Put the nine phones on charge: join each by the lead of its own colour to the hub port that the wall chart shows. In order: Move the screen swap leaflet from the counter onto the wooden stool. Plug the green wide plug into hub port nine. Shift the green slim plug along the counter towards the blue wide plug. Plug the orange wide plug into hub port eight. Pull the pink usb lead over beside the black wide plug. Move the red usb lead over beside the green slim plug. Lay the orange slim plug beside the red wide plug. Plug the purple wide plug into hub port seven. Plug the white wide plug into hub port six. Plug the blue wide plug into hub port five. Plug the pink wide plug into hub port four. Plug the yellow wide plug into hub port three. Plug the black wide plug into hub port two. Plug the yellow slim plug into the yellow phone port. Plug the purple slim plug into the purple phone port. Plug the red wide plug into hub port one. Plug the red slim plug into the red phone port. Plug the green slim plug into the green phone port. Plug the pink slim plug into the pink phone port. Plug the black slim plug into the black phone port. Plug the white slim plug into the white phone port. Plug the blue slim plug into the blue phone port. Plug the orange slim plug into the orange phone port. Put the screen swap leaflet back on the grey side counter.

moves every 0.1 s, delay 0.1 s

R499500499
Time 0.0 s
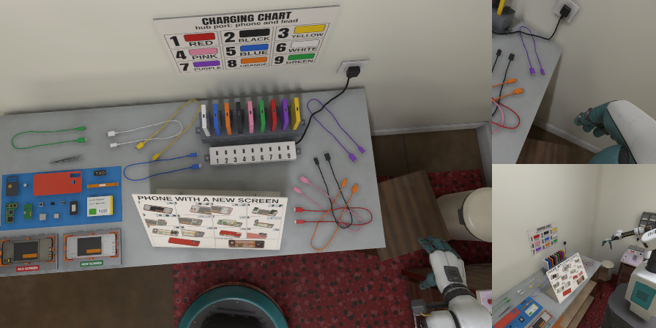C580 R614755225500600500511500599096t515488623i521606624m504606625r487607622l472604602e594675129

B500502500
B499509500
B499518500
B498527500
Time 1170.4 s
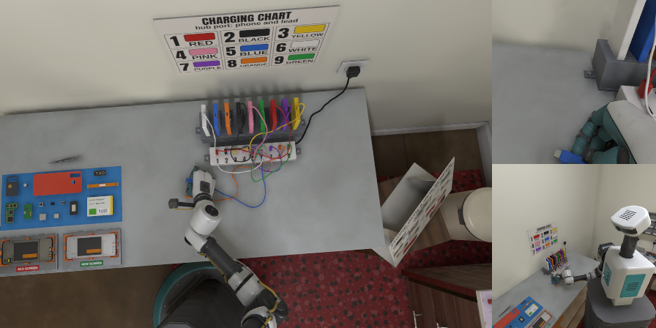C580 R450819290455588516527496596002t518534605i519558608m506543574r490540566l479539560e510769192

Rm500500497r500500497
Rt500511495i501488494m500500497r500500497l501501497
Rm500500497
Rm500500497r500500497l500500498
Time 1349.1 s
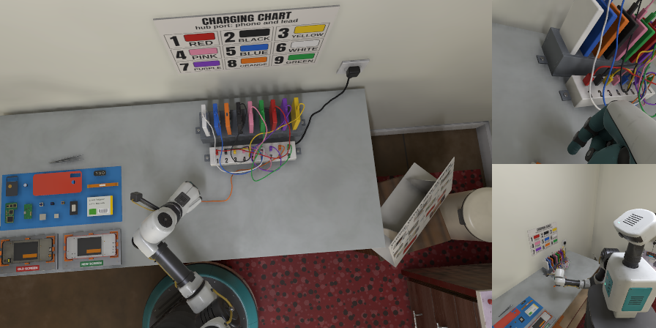C580 R449802277492600506564500577010t515529624i515565625m506543575r490541566l479539560e479772187

Rt500469501i499530500
Rt500471498i500524498
Ri501517497
Rt500489497i501510497
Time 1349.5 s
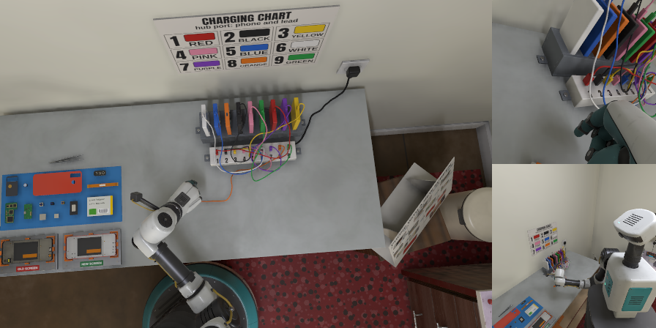C580 R449802277492600506564500577060t515496625i514598626m506543575r490541566l479539560e479772187

hold
hold
Rt500513501i500486502
Rt500516499i500482497
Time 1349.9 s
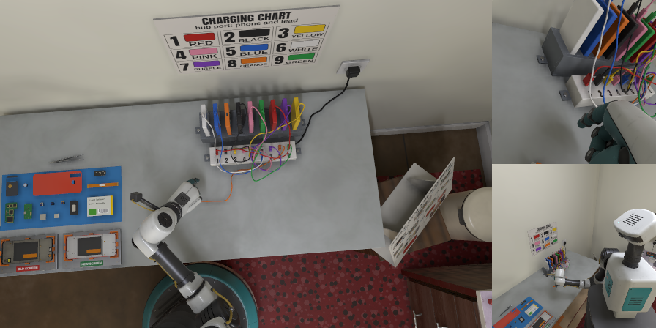C580 R449802277492600506564500577071t515488623i515605624m506543575r490541566l479539560e479772187

Rt500515497i500484495
Rt500510491i501487484
Rt501512484i501489486
Rt501511486i501490490
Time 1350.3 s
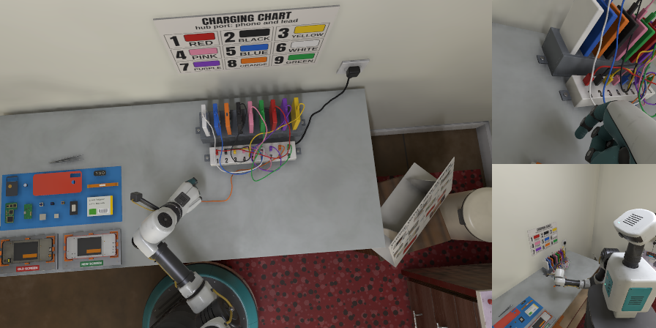C580 R449802277492600506564500577042t515507620i515583618m506543575r490541566l479539560e479772187

Rt501511491i501490497
Rt501510497i502488499
Rt501512499i501495500
Ri501495500
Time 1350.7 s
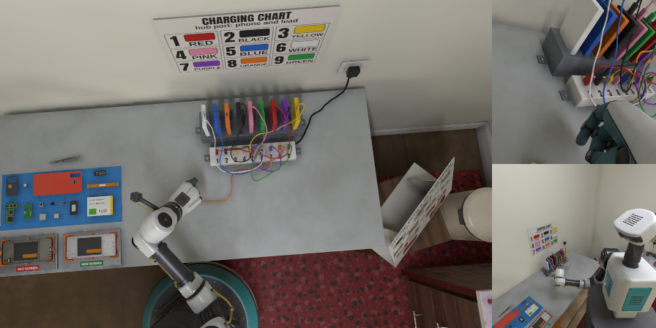C580 R449802277492600506564500577020t517521607i517569608m506543575r490541566l479539560e479772187

Rt500501500i500499500
Rt499495500i500495499m500500498r500500499l500500499
Rt500499500i500499500m500501500r500499500l500499500
Rt501503500i500499500
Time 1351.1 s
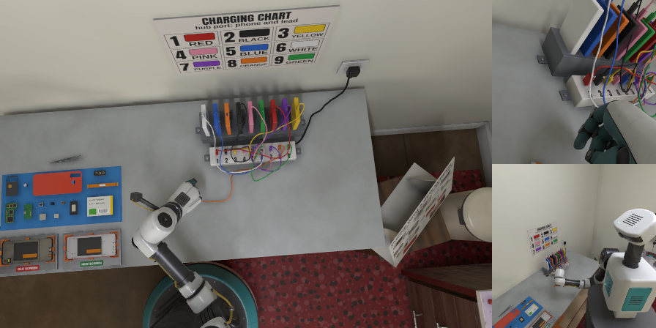C580 R449802277492600506564500577013t517526607i518565608m506543574r490541566l479539560e479772187

Rm500500501r500500501
Rt500501499i500498499l501501500
R501502500t500501500i499500500
R500506500t500501500i500499500
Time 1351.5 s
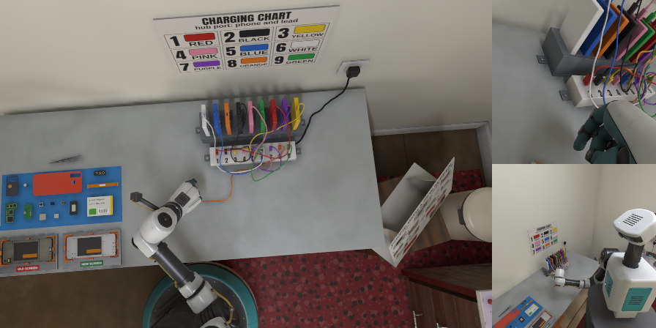C580 R449802277492600506564500577010t518529606i518563607m507543574r490540566l479539560e479772187

R500509500501501501500t500504499i500497499m500500498r500500498l500500498
R500510500t500501500i500501500m499500500r500500499l500499500
R500510500
R499510500m500500501r500500501l500500501
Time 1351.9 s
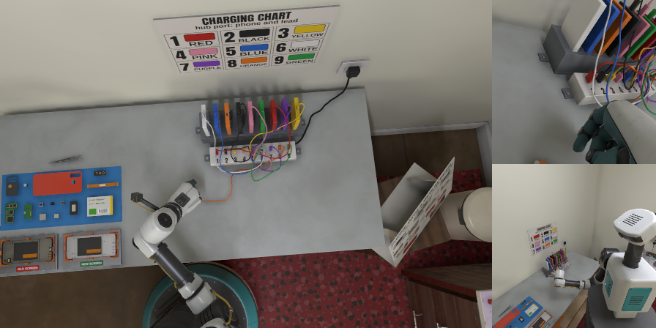C580 R448805277492599507565500576007t518531606i518562607m506543573r490540565l479539559e478773186

R500508500
hold
hold
hold
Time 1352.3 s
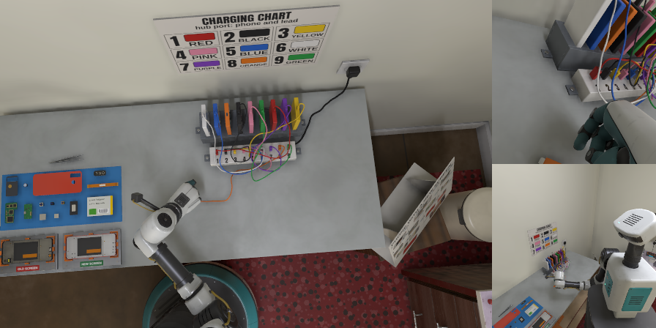C580 R448808277492599507565500576009t518530606i518564607m506543574r490540566l479539560e478773185

R500506500502502498500
R499511500504504496500
R497513499505505495500
R498511499505504496500
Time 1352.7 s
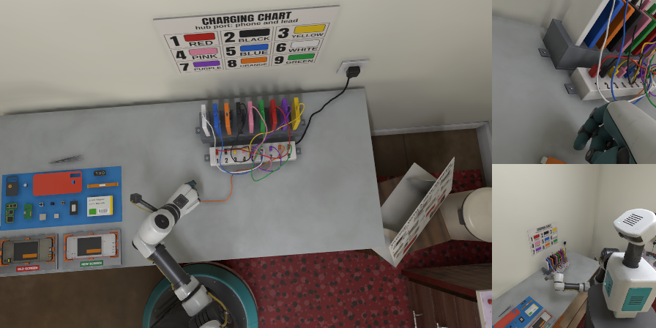C580 R447811277497599512568493573009t518530606i518564607m506543574r490540566l479539560e473774184

R499507499503502498500
hold
hold
hold
R502505501500500501500
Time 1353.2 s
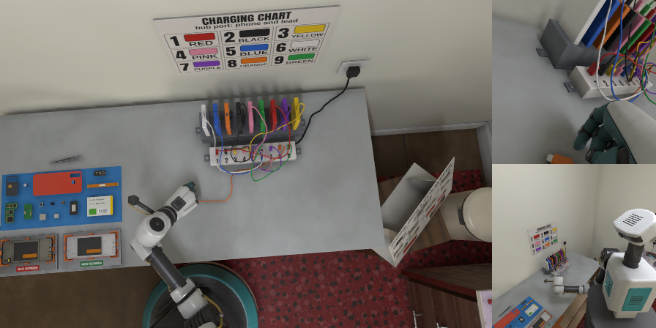C580 R446812277499599515569490571009t518530606i518564607m506543574r490540566l479539560e472774182

R503509501500499503500
R503511501499499504500
R502510501499499504500
R502509501
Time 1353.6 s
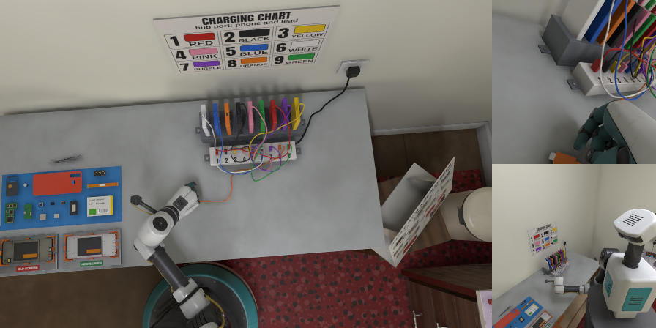C580 R447815277496599514569493572009t518530606i518564607m506543574r490540566l479539560e473774183

R501508501
R501506501
R501505500
R501504500
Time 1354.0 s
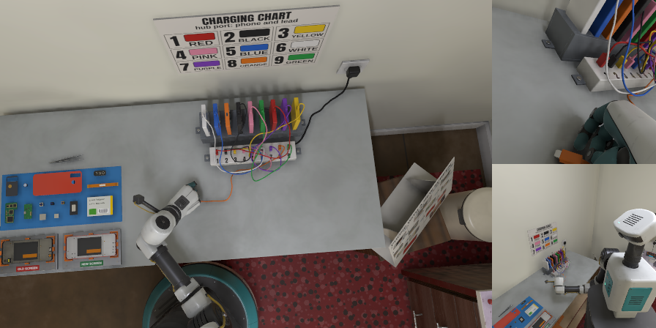C580 R447818278494599514569494572009t518530606i518564607m506543574r490540566l479539560e474774183

hold
hold
Rt500505500i500495500
hold
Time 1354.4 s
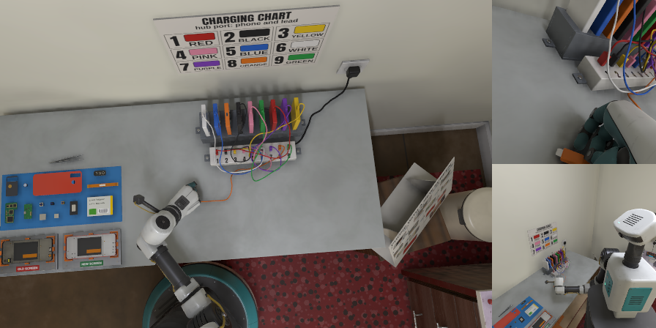C580 R447819278494599514569494572008t517531606i518564608m506543574r490540566l479539560e474774183

hold
Ri501495500
Rt500498500i500498500
Rt501502498i501495497m500500498r500500498l500500498
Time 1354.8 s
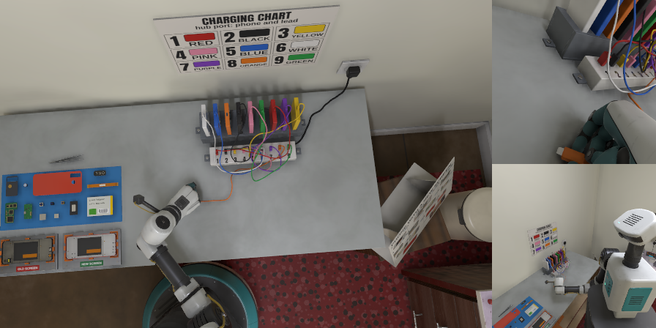C580 R447819278494599514569494572002t517535606i518559608m506543574r490540566l479539560e474774183

Rt501507496i502492495m500500497r500500497l501500497
Rt501509495i502491494m500500497
Rt501510496i502490496m500500497r500500497l501501497
Rm500500497r500500497
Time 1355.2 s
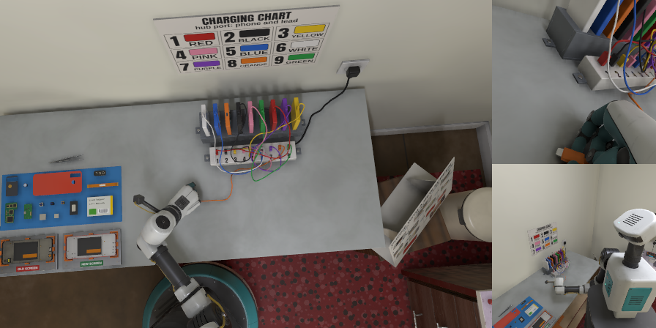C580 R447819278494599514569494572000t518535605i519557606m506543571r490540563l479539557e474774183

Rm500500497l500500498
Rt501510495m500500497r500500497l500500498
Rm500500497l500500498
hold
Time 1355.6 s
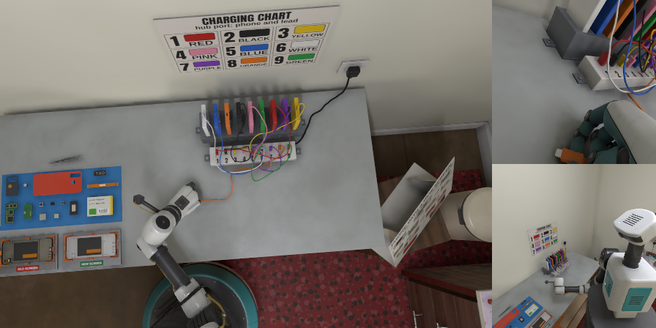C580 R447819278494599514569494572000t518535606i520557608m506543567r490540560l479540554e474774183

Ri500490494m500500497r500501498l500501498
hold
hold
Rm500501499r500501499l500501499
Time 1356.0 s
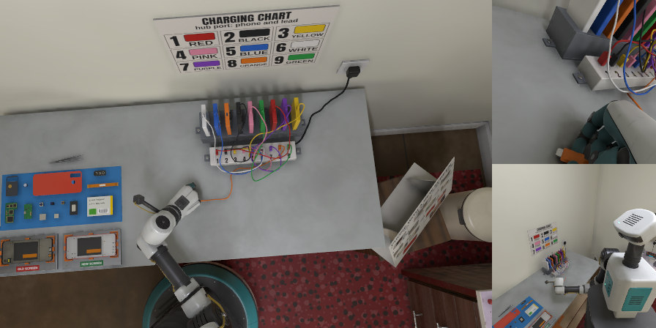C580 R447819278494599514569494572000t518535606i519557607m506543564r490541558l478541552e474774183

R502497500t501511494
R502491500i502489494m500501499
R502482500r499501499
R502473500
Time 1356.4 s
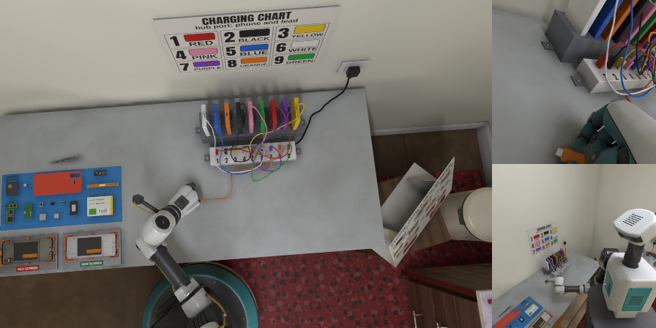C580 R447815278494599514569494572001t518535606i518557607m506545563r490542557l478542551e474774183

R503465502501497495500
R507460505502493486500
R515455509502489477500
R524449514500486471500
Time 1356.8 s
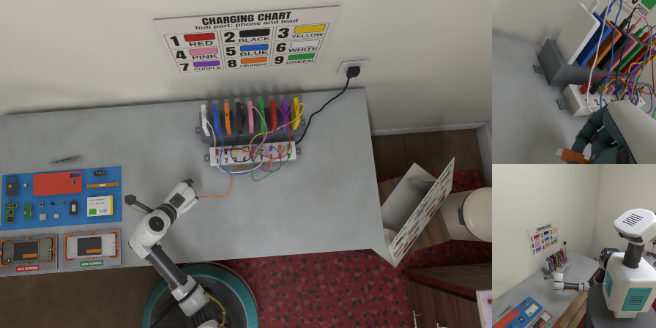C580 R449800279506599515562484577001t518535606i519557607m506545563r490542556l478542551e473773185

R532446519498485468500
R538447521497485467500
R542449524496485467500
R543453528495486468500
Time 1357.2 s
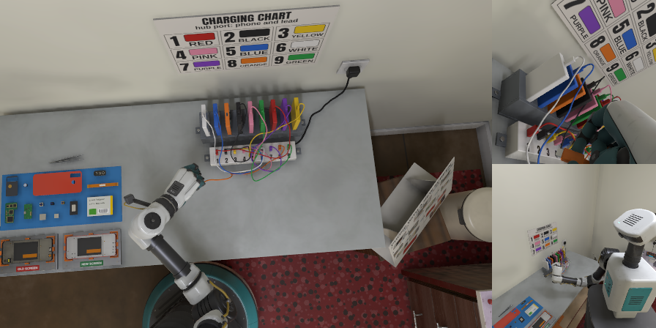C580 R464777287546587518532465588001t518535606i519557607m506545563r490542556l478542551e477771193

R544460534494487469500
R544468541493487469500
R538480549493488473500
R526496555495491481500
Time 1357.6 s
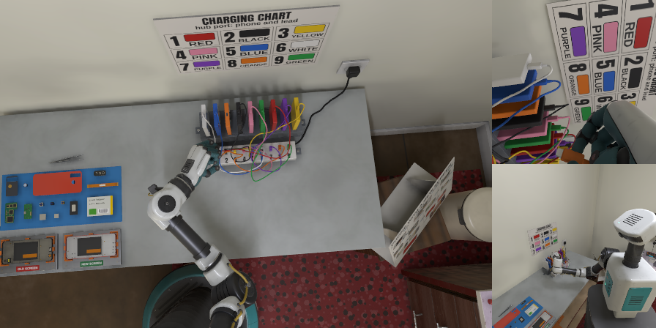C580 R483760303576561522498467595001t518535606i519557607m506545563r490542556l478542551e491763206

R514508558497494490500
R506514558
R501517550495499500500
R499520536487499500500
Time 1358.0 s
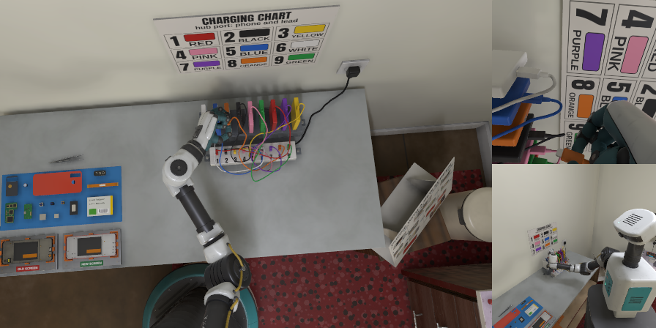C580 R489762327583551524488474596001t518535606i519557607m506545563r490542556l478542551e487756218

R498519523484499500500
R498517514486499500500
R498512508490499501500
R499506503t500511494i502489493r500501499
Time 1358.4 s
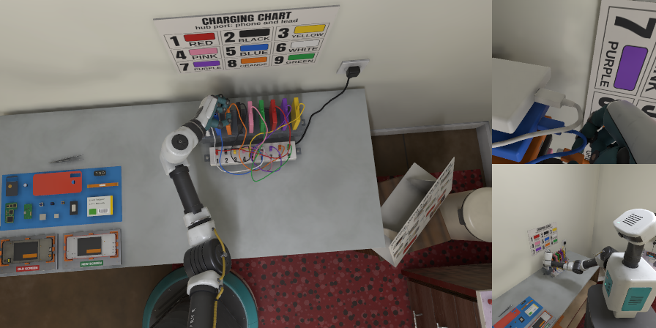C580 R489768336583554514488494599001t518535606i519557607m506545563r490542556l478542551e475748228

hold
R501502500500500500500
hold
hold
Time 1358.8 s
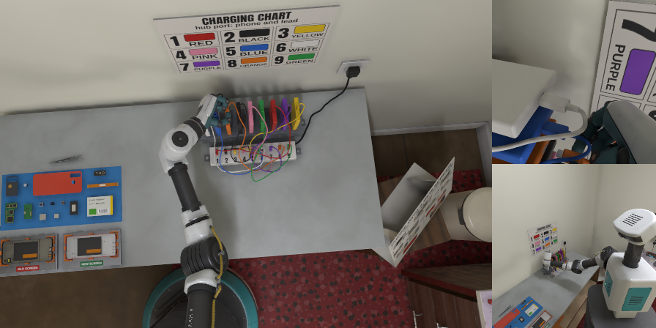C580 R488769336583555512487497599001t516535606i519557607m506545563r490543556l478542551e473747230

hold
R501503499501501499500
R501505499502502497500
R501506500502502496500
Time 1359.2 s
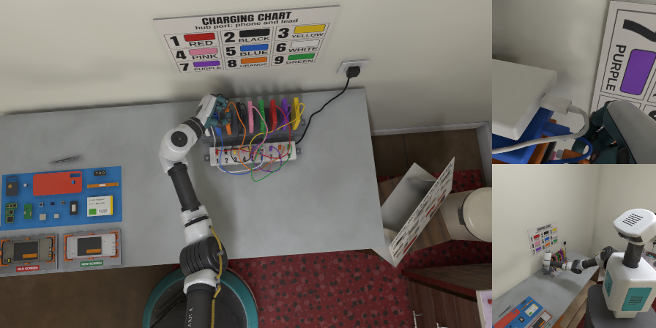C580 R488770336584553512488496599001t516535606i519557607m506545563r490543556l478542551e473747230

R501506500502501497500
R501506499501501498500
R502505499
R502504500
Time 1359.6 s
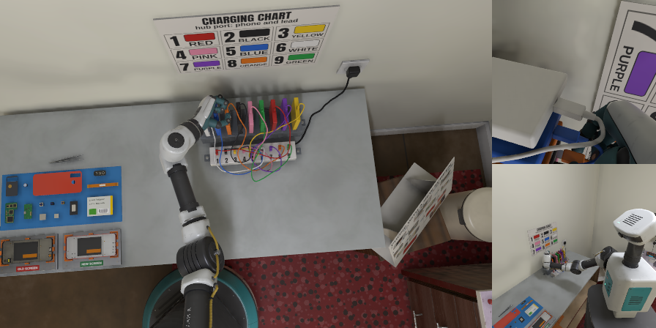C580 R488771336586549511490494599001t516535606i519557607m506545563r490543556l478542551e471747230

Rt502512494i502489494
R501503500
R501503500
hold
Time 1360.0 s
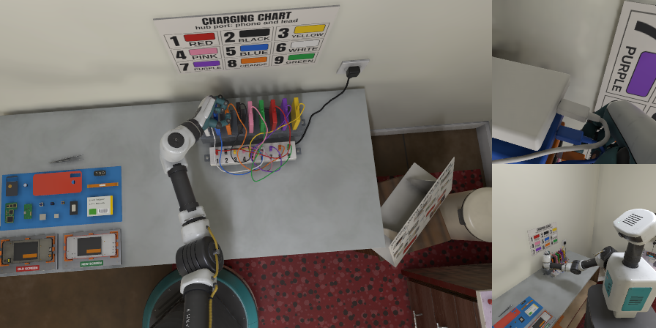C580 R488772336586549511490494599001t517535606i519557607m506545563r490543556l478542551e470746230

R502503499
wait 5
R502501500
hold
R502500500502500500500
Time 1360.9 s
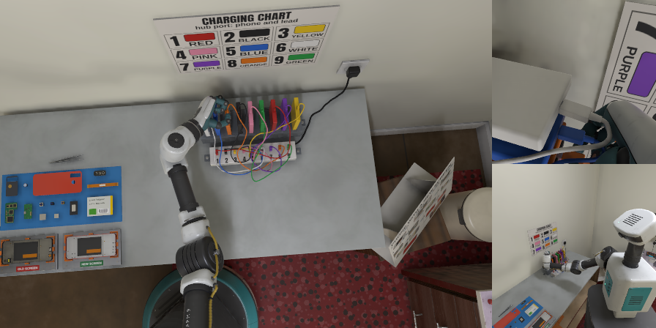C580 R488772336586550511490494599001t516535606i519557607m506545563r490543556l478542551e470746230

R502500499504500500500
R503501499504500500500
R503502500
R502502500
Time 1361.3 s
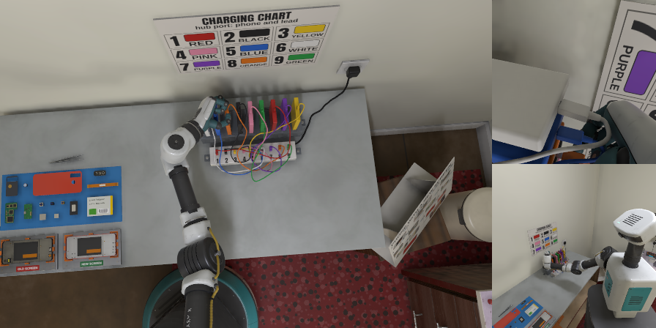C580 R488772336586549513490490599001t517535606i519557607m506545563r490543556l478542551e471748229

R501503500
hold
hold
hold
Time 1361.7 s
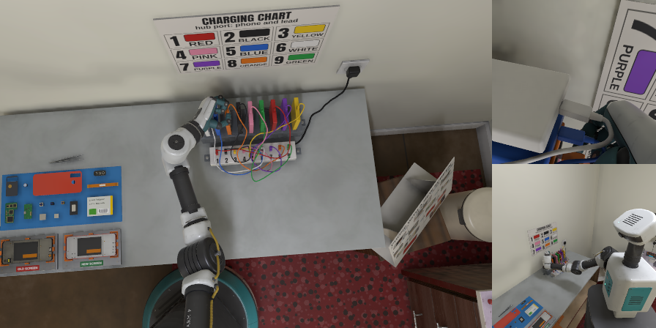C580 R488772336586549514490490599000t516535606i519557607m506545562r490543556l478542551e471747229

hold
R502501499
R501500499
R501500499
R500501499
hold
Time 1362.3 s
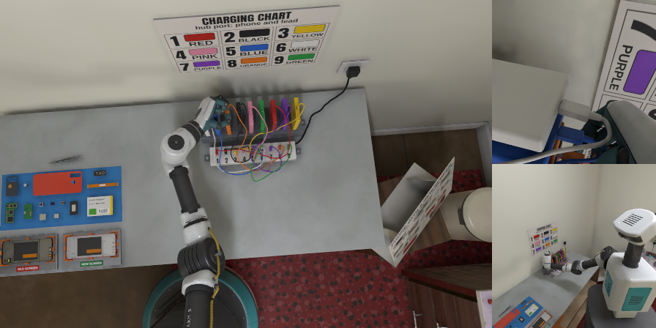C580 R488772336586549514490490599001t516535606i519557607m506545563r490543556l478542551e471748229

R501502500
R502503500499500500500
hold
hold
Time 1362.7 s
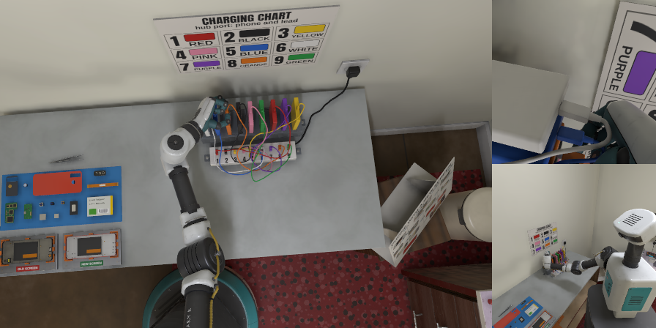C580 R488772336586549513490490599000t516535606i519557607m506545563r490543556l478542551e471747229

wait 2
R502501500
R503500500
R504500501501501500500
R504501500
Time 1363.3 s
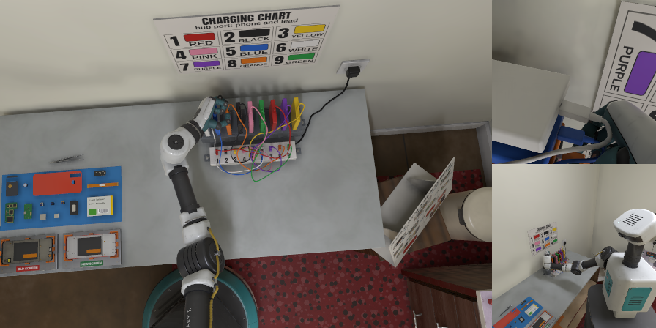C580 R488772336586549513490491599000t516535606i519557607m506545563r490543556l478542551e471747229

hold
R502502500
R502503500
hold
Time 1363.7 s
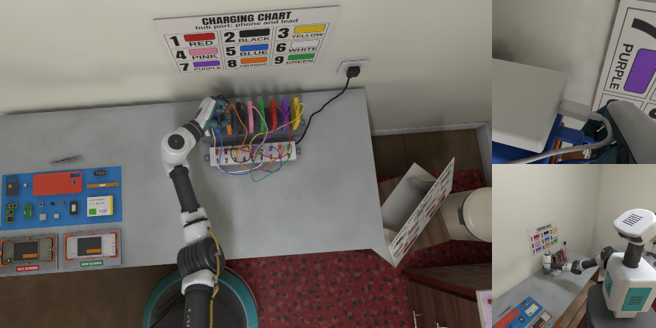C580 R488772336586549513491490599000t516535606i519557607m506545563r490543556l478542551e471747229

hold
hold
R502501500
R502500500500500501500
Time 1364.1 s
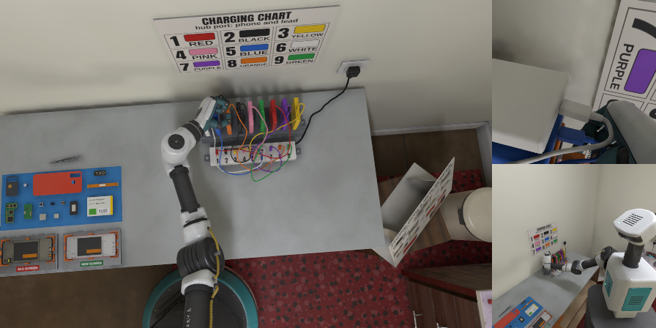C580 R488772336586549513491490599000t516535606i519557607m506545563r490543556l478542551e471747229

R503500499500500504500
R503500499499500508500
R503500500499500510500
R503501500499500510500
